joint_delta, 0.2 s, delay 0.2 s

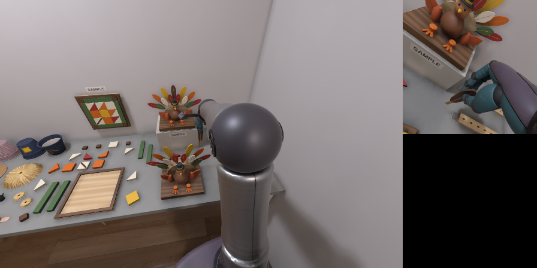R joints -7 16 -19 99 9 24 -7, 596 -74 198, 8 -4 -100, 98 -17 8, 0, tips 15 38 124, 24 52 125, 7 52 125, -10 42 56, -22 42 51. Torso joints 545. Base. Head -20 40. Camera 22 125 681, 72 -26 -64, -34 -94 0

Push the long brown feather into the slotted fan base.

R266399424576236540828500t501514495i498494498m499494496r500500501l500500500 B500500500 E501500
